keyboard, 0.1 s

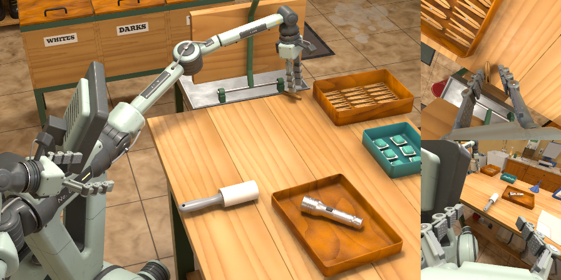R -286 908 1174, 68 42 61, 65 5 -76, 116. L 239 1139 1918, 13 99 -2, -49 5 -87, 36. Camera 1205, -2 58 82, 100 4 0

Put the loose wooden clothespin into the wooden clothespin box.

-
